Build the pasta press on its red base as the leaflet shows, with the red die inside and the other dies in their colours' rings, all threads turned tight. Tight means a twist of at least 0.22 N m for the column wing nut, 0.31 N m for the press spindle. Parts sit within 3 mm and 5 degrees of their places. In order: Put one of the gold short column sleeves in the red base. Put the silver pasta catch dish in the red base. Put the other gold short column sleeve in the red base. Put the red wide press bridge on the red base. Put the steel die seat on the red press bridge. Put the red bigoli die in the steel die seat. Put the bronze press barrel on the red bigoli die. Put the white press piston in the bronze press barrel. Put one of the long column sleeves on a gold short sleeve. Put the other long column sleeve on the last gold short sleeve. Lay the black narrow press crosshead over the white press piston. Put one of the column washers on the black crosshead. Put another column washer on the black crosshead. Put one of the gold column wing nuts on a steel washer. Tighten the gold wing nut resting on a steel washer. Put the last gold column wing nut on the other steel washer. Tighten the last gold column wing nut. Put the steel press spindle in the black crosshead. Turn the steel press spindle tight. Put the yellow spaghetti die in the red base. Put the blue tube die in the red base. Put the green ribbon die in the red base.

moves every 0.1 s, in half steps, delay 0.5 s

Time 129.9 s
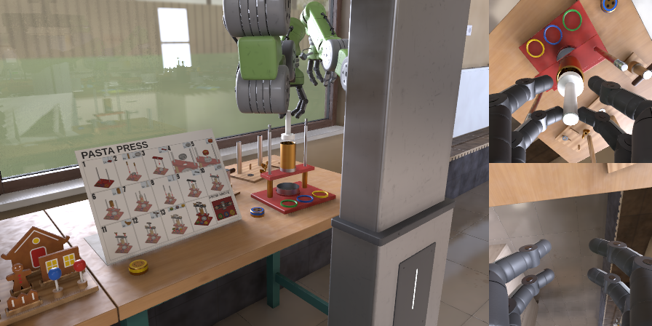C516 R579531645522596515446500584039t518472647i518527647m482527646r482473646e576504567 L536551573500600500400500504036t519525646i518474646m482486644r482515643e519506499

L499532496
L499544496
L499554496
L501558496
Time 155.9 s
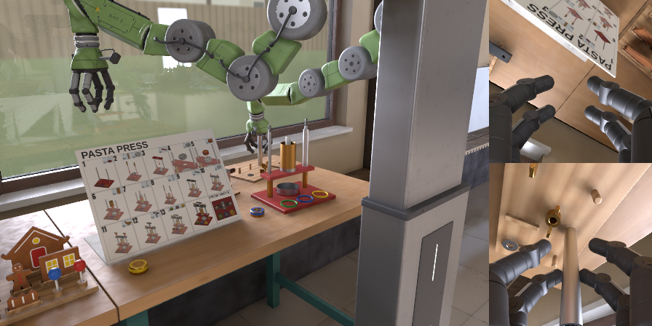C516 R516602661507594533402500522039t518473647i518527647m482515644r482485645e562527584 L399533516500600499469499405034t519525646i518475646m482475646r482525647e470493493

R504480499
R504460499
R503448496
R503448492
R496442477500498500500
R487434459
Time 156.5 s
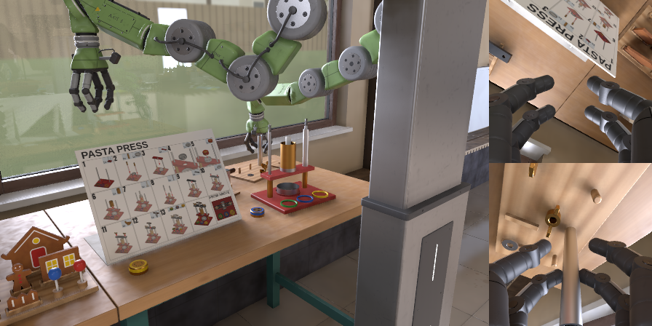C516 R516602661507594533402500521039t518473647i518527647m482515644r482485645e562527584 L399533516500600499469499405034t519525646i518475646m482475646r482525647e470493493

R482432442500496500500
R477430433500496500500
R474432427500496500500
R476436429
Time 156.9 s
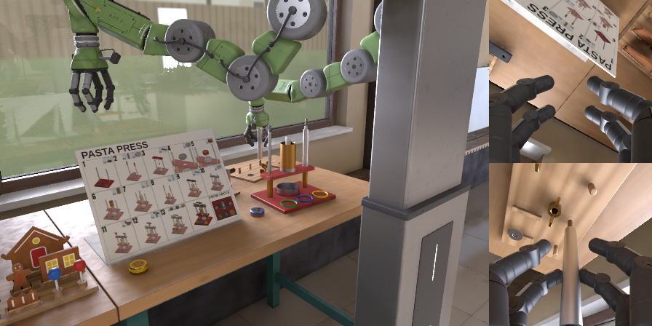C516 R515592660507594533402500521039t518473647i518527647m482515644r482485645e564527581 L399533516500600499469499405034t519525646i518475646m482475646r482525647e470493493

R482448442498498498500
R487462459498498498500
R494480477e493484493 Le497502504
Re496488497 Le495504503
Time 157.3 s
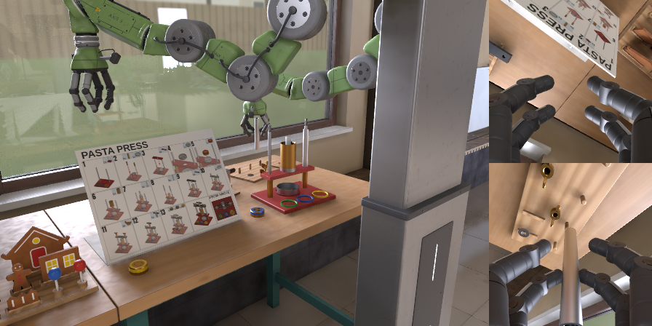C516 R511578648505594534402499518039t518473647i518527647m482515644r482485645e564529574 L399533516500600499469499405034t519525646i518475646m482475646r482525647e470493493

hold
hold
hold
hold
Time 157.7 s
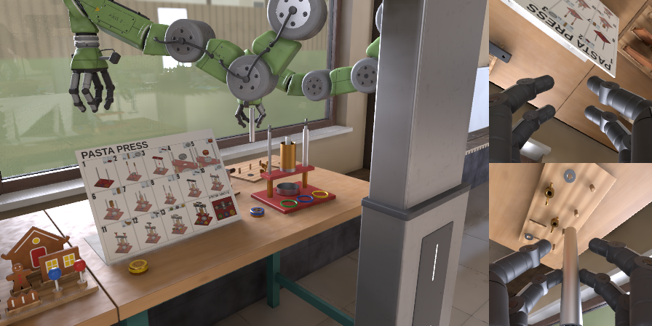C516 R506568638506594534401500517039t518473647i518527647m482515644r482485645e562527569 L399533516500600499469499405034t519525646i518475646m482475646r482525647e470493493

R504494499 L504494499
R504486499e497488504 L504484499
R504478501e497480504 L504476499
R504480501e497480504 L504478499
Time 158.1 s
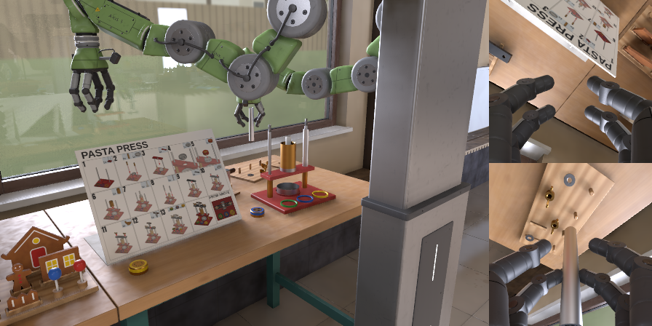C516 R506568637506594533401500517039t518473647i518527647m482515644r482485645e562526569 L399533516500600499469499405034t519525646i518475646m482475646r482525647e470494493

Re497490504
hold
hold
hold
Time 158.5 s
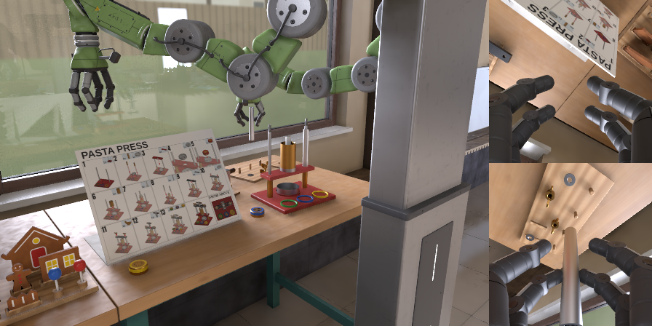C516 R506566637506594533401500517039t518473647i518527647m482515644r482485645e562524569 L399531516500600499469499405034t519525646i518475646m482475646r482525647e470491493

R502498498
B497499500
B488495501
B474488502
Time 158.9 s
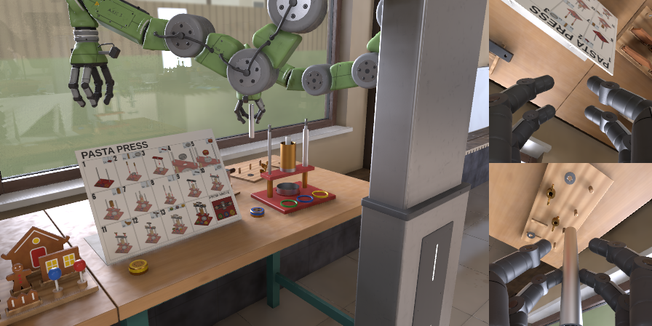C516 R506565637506594533401500517039t518473647i518527647m482515644r482485645e562523570 L399530516500600499469499405034t519525646i518475646m482475646r482525647e470490493

B460482503
B450477504
B445475504
B446475504
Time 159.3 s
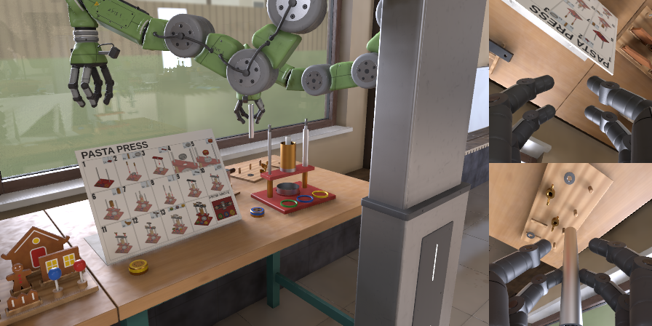C516 R506565637506594533401500517039t518473647i518527647m482515644r482485645e564523568 L399530516500600499469499405034t519525646i518475646m482475646r482525647e471490492

B451478503
L490508509 B462483503
B476489502
B491496501
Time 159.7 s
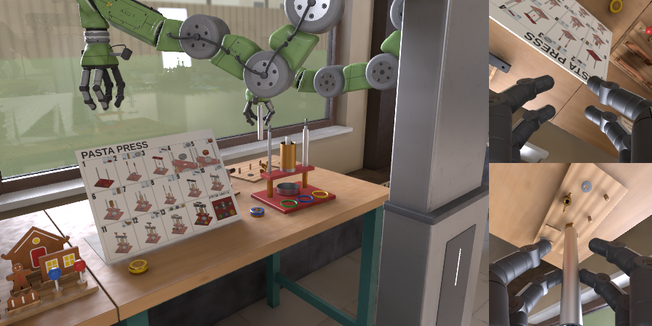C516 R521565628506594533401500516039t518473647i518527647m482515644r482485645e582524558 L415530505500600499470499405034t519525646i518475646m482475646r482525647e490490481

hold
hold
hold
hold
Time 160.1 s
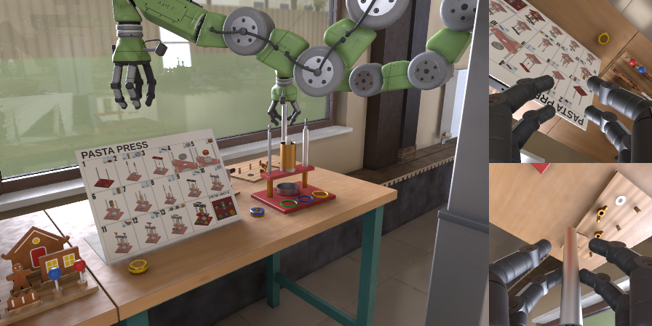C516 R540564616505594534401500515039t518473647i518527647m482515644r482485645e596523550 L436529493499600500471500404034t519525646i518475646m482475646r482525647e505490472

hold
hold
hold
hold
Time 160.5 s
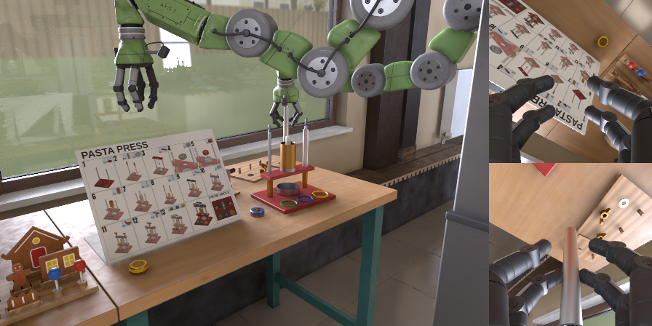C516 R538566617506594533401501515039t518473647i518527647m482515644r482485645e596523550 L433531494500600499471499404034t519525646i518475646m482475646r482525647e505491472

hold
R498496498
R494480477500498500500
R486462453
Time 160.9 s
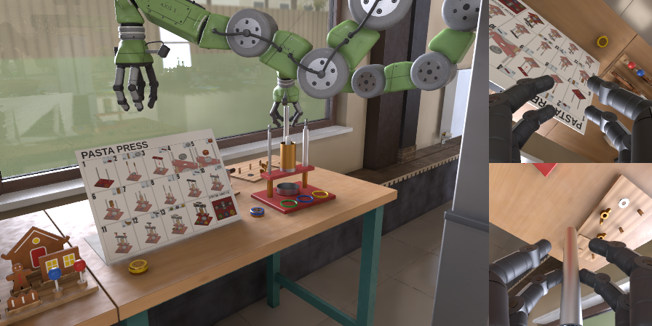C516 R540564616505594534401500515039t518473647i518527647m482515644r482485645e596523550 L435529493500600500471500404034t519525646i518475646m482475646r482525647e506490471

R475446431502496500500
R470440416502494500500
R469434407500494500500
R471436408498496500500
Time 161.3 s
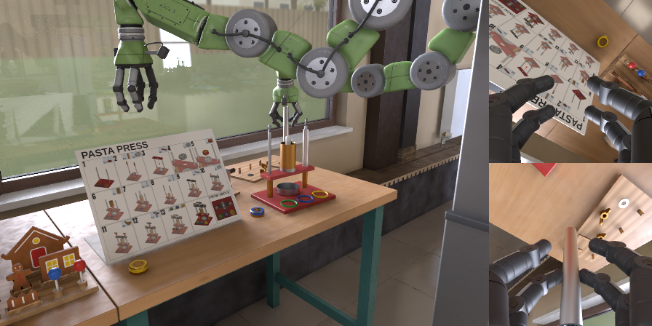C516 R539565616505594533401500515039t518473647i518527647m482515644r482485645e596523549 L434530493500600499471499404034t519525646i518475646m482475646r482525647e505490471

R473436408498496500500
R475440407500494500500
R474440404500494500500
R472442402498494500500
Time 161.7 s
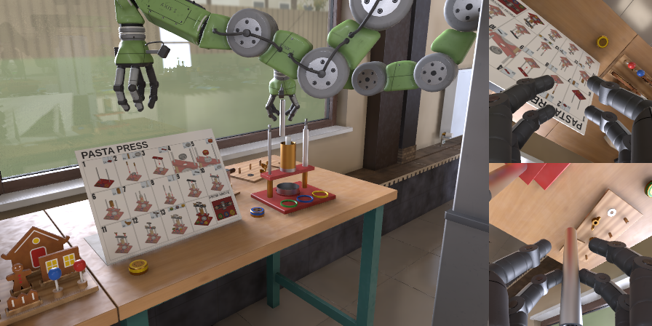C516 R533554602504594535401500511039t518473647i518527647m482515644r482485645e594519542 L435530493500600499471499404034t519525646i518475646m482475646r482525647e505490471

R473448410498496500500
R477460421500496500500
R484480440
R491496460498498500500
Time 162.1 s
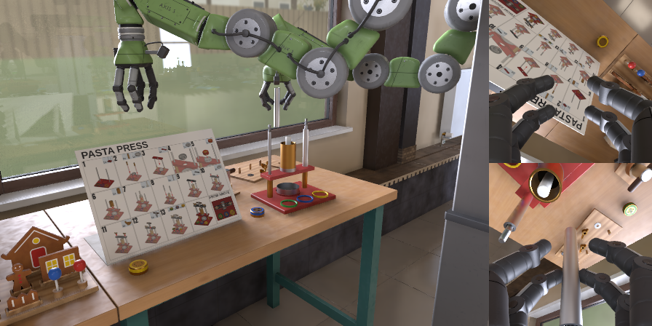C516 R526541583502594535400499508038t518473647i518527647m482515644r482485645e591512533 L434530493500600499471499404034t519525646i518475646m482475646r482525647e505490472

R497502481
R503502494
R506500501500500500500
hold
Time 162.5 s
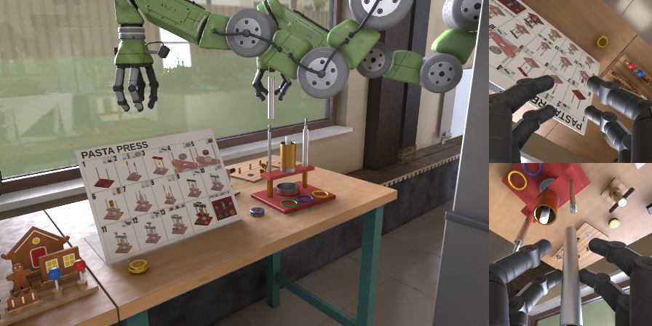C516 R520532565501594535400500504038t518473647i518527647m482515644r482485645e588506526 L435530493500600499471499404034t519525646i518475646m482475646r482525647e505490472

R504498499
hold
R504502499
R506508501
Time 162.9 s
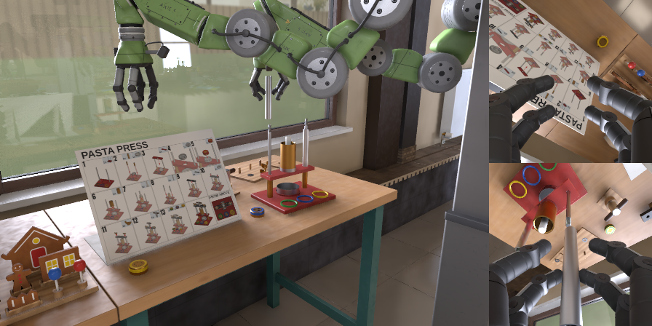C516 R519533562501594534400500504038t518473647i518527647m482515644r482485645e588506526 L435530493500600499471499404034t519525646i518475646m482475646r482525647e506490472

R506514501
R506516499498500500500e502504500 Le496502501
R506514499e502502500
R506514499e502506500
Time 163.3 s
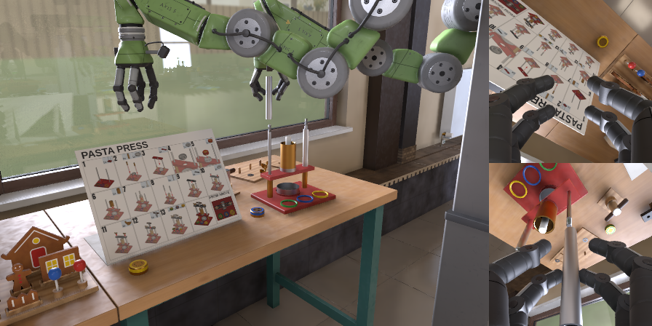C516 R519533561501594534400500504038t518473647i518527647m482515644r482485645e588506525 L435530493500600499471499404034t519525646i518475646m482475646r482525647e506490472

R506514499e500508500
R504506499 L504498499
hold
hold
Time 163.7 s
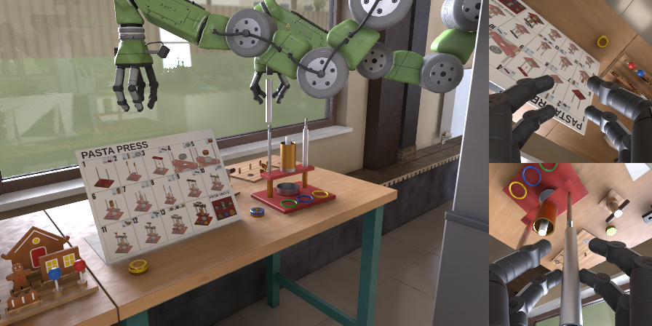C516 R520536562502594533400500504038t518473647i518527647m482515644r482485645e589507526 L434530493500600499471499404034t519525646i518475646m482475646r482525647e505490472

hold
R504522499
R504550499
R504572499
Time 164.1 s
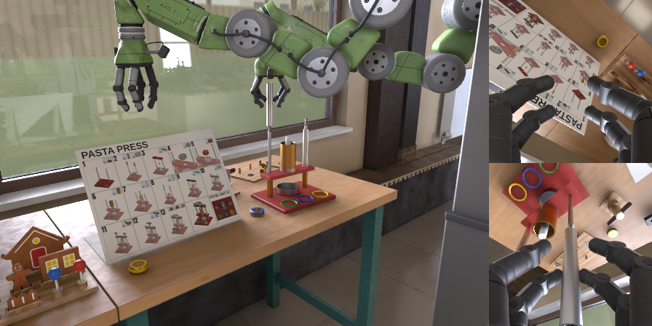C516 R520538562502594533400500504038t518473647i518527647m482515644r482485645e589508525 L435530493500600499471499404034t519525646i518475646m482475646r482525647e505491472

R504576501
R504582499
R506582499e509548497
R504580499e513540498
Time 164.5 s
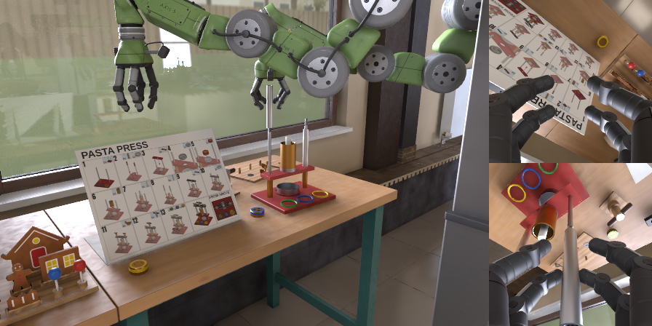C516 R520543561502594533400501504038t518473647i518527647m482515644r482485645e590512525 L435530493500600499471499404034t519525646i518475646m482475646r482525647e505491472

R504580499
R507576497
R507566497
R505548497
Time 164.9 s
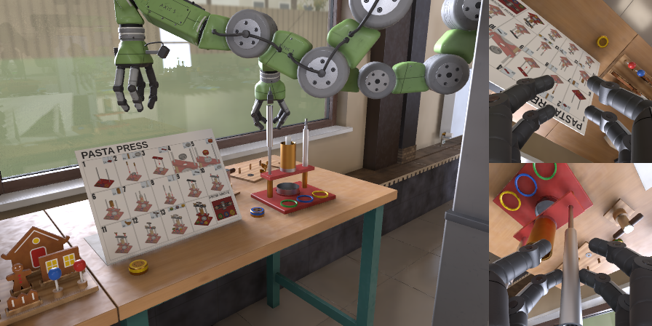C516 R520560562502594533400501504038t518473647i518527647m482515644r482485645e592523525 L435530493500600499471499404034t519525646i518475646m482475646r482525647e505491472

R505530497
R505514497
hold
hold
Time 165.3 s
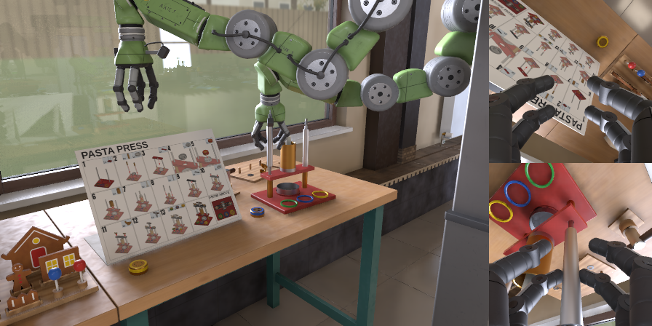C516 R520576562502594533400501504038t518473647i518527647m482515644r482486644e594530524 L434530493500600499471499404034t519525646i518475646m482475646r482525647e505491472

hold
Rm500491497r500508497
Rm500499500r500501500
Rt500499500i500501500m500501500r500499500
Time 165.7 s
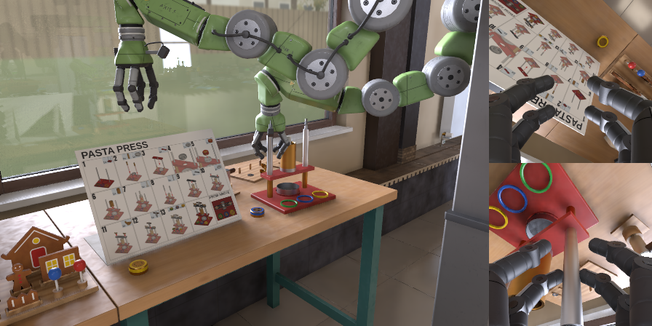C516 R520580562502594533400500504038t518473647i518527647m482516645r482485645e594532524 L435530493500600499471499404034t519525646i518475646m482475646r482525647e505491472

R504498499t500498500i500502500m500501500r500498500
Rt500497500i500503500m500501500r500498500
Rt500496500i500504500m500502500r500497500
Rt500494500i500507500m500513501r500487501
Rt500496500i500504500m500515501r500486501
Rt500499500i500502500m500512501r500487501
hold
R504492489r500496501
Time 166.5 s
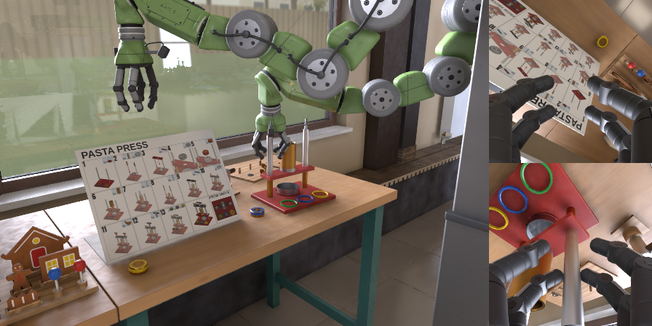C516 R520580561502594533400500504044t518470647i518530647m482518645r482483645e594532524 L435530493500600499471499404034t519525646i518475646m482475646r482525647e505491472

R503482468
R502472452
R501468445500498500500
R502458452498488500500
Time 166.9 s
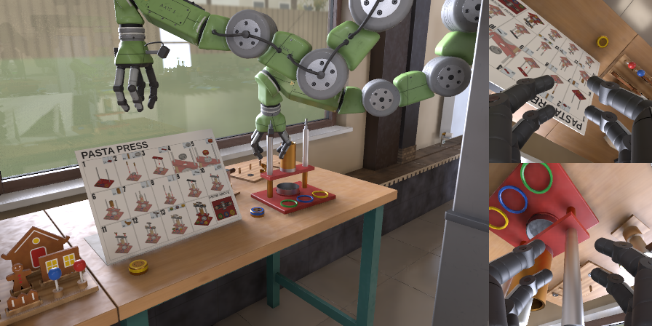C516 R520580561502594533400500504051t518467647i518533647m482532646r482469646e594532524 L435530493500600499471499404034t519525646i518475646m482475646r482525647e505491472

R504442466496474499500
R505420483494460499500
R505396495492448499500
R501382504490440498500
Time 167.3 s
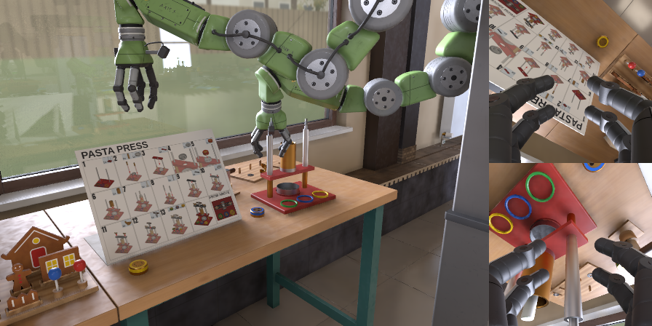C516 R520575553501594533400500504051t518467647i518533647m482532646r482467647e595531521 L435530493500600499471499404034t519525646i518475646m482475646r482525647e505491472

R496382511490440496500
R493398515492448497500
R494422513494462497500
R497454508496476497500
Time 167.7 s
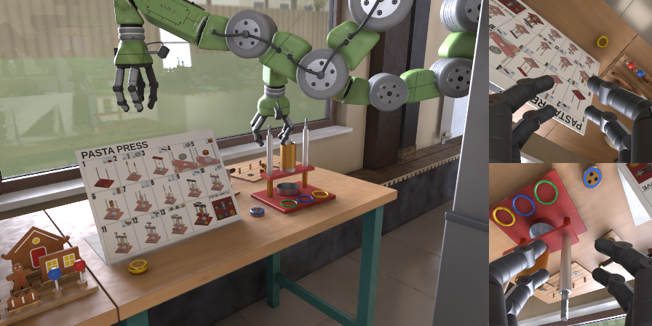C516 R520560548493595529403500477050t518467647i518533647m482532646r482467647e597526520 L435530493500600499471499404034t519525646i518475646m482475646r482525647e505491472

R499478504
R504494501
R506498499500500500500
hold
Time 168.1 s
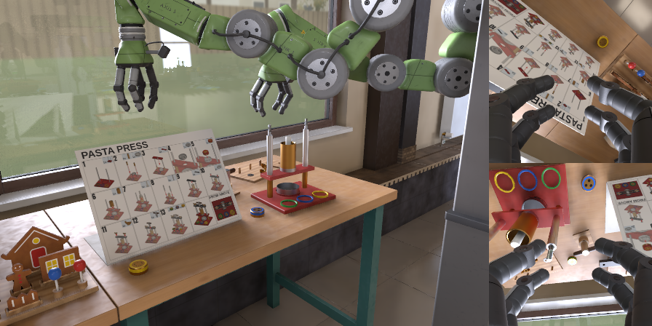C516 R518539550486597520417499444050t518467647i518533647m482532646r482467647e595513524 L435530493500600499471499404034t519525646i518475646m482475646r482525647e505491472

hold
R502500500 B501501500
B506503500
B514507500
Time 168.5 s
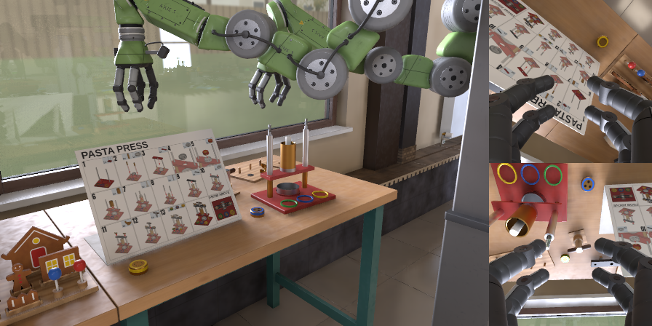C516 R518537551486597518420500440050t518467647i518533647m482532646r482467647e595511525 L435530493500600499471499404034t519525646i518475646m482475646r482525647e505491472

B522512500
B528516500
B534520500
B541523500
B546526499
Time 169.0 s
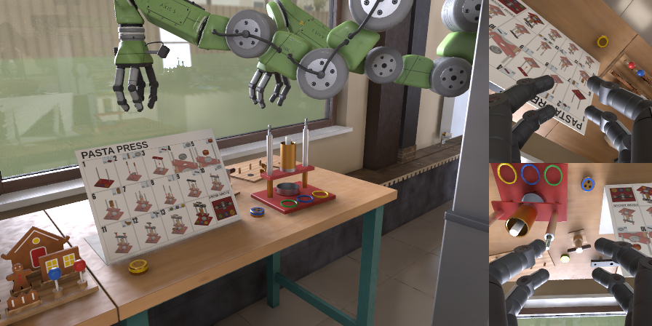C516 R517536551486597518420500440050t518467647i518533647m482532646r482467647e592511526 L434529493500600500471500404034t519525646i518475646m482475646r482525647e503491473

B549528499
B552529500
B554530500
B555531500
